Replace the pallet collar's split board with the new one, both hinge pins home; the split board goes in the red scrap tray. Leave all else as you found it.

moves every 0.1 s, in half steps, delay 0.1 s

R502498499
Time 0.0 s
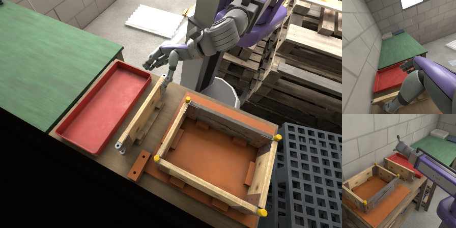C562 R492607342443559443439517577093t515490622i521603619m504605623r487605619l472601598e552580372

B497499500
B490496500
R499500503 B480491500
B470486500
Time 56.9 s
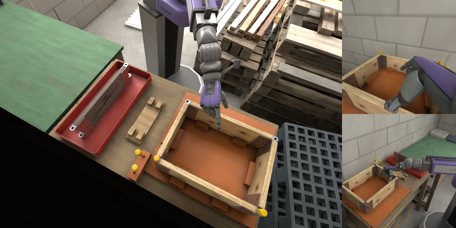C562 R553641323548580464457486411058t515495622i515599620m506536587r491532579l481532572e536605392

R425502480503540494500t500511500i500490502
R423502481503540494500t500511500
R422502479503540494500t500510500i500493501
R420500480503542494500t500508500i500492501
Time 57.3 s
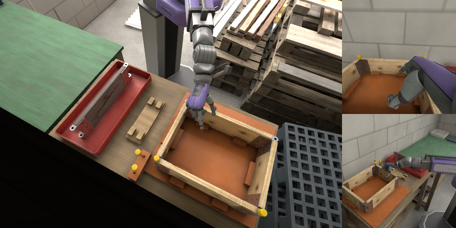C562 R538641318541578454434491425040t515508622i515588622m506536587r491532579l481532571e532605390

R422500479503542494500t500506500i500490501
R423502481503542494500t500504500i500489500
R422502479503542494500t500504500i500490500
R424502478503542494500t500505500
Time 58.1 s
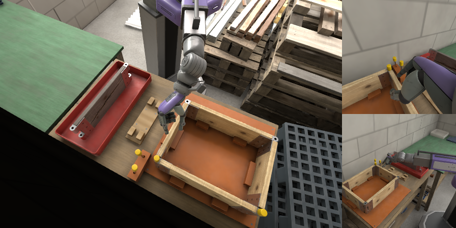C562 R506642309519578440404502473020t515519622i516571623m506536587r491532578l482532571e524603376

R424500478503540494500t500502500m500500501
R424500478503542494500t500502500i500504500m500500501
R425502475503542494500t500503500i500503500
R424508474503540494500
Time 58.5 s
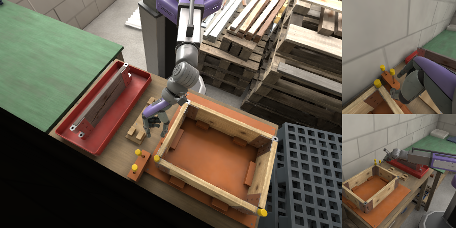C562 R490642304505579439400508501016t515522622i515569623m506536587r491532578l482532571e518602364

R434522468503534494500
R453542460503524496500
R472552458501514497500
R487550464
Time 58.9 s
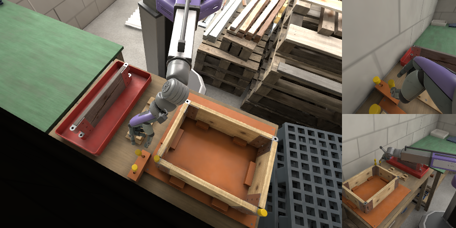C562 R478649296496580440403511522015t516524622i515571623m506536587r491532578l482533571e511605350

R496536477500502500500
hold
hold
hold
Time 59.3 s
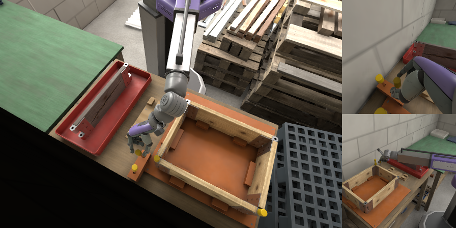C562 R477655292495580440404512524015t516524622i515571623m506536587r491532578l482533571e510611343

R501498502
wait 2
Rt500503500i500497500
Rt500505500i500496500
Ri500495500
Rt499504500i500495499
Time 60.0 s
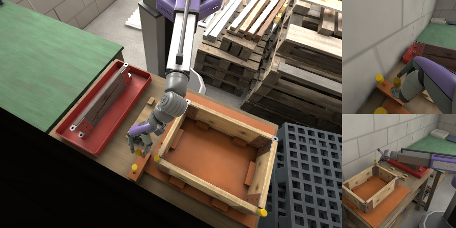C562 R477655292495580440403512523012t516526622i515569623m506536586r491532578l482533571e510611343

Rt499504500i500495499
Rt499504500
Rt500504500i500501500
Rt501502499i500503500
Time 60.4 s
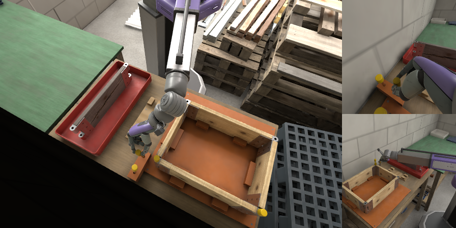C562 R477655292495580440403512523005t515530622i516564622m506536586r491532578l482533571e510611343

Rt501506498i501497500m500499497r500499497l501499498
Rt501506497i501493499m500498496r500499496l502499496
R497482499t501507498i501494499m500498496r500499496
R495452498t501508498i501493499m500498496r500499496l502499496
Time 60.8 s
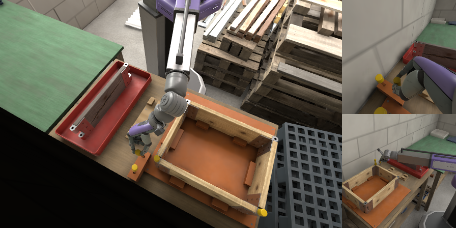C562 R477655292495580440403512523002t515533621i516565623m506535583r492531575l482532568e510611343

R490422499499500503500m500498496r500499496l501499496
R487402498498500505500m500499496r500499496
R486392496496500509500t501508498i501491498m500499496r500499496l501500496
R486386496493500513500m501499496r500499496l501500496
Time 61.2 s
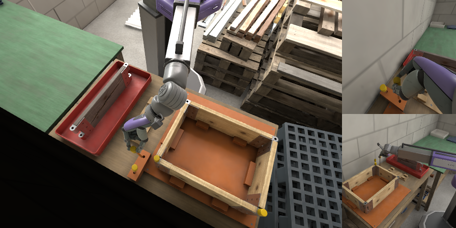C562 R474639291493579440403510523000t515533621i516565623m506533579r492530572l483530563e509601343

R497388506493502516500m501499496r500499496l501500496
R516394525494502515500m500499496r500499496l501500497
R541418548497504511500t501509497m500499496r500500496l501500498
R562452571498506505500
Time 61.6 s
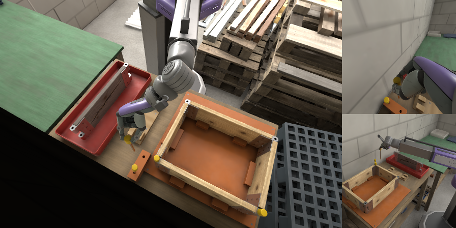C562 R475617294486576437403501524000t515533622i516565622m507532574r492529567l483530559e511585345

R576480584499508503500m500500497r500500497l500501499
R582492590500508500500
R582496590500508500500
R582496590502508499500m500501498r499500498
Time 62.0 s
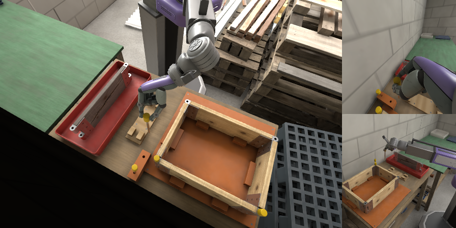C562 R489613310481575437404500529000t515534622i516565622m507532571r492529565l483531557e525581359

R582496590502508499500
R581496588502506499500
R580496586502506499500
R581496588502508499500
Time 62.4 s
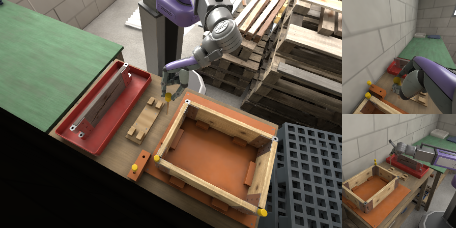C562 R505612328478576438406500533000t515534622i516565622m507532570r492529564l483531557e539580375

R580500586502508499500
R579510584502508499500
R562526566
R534542536
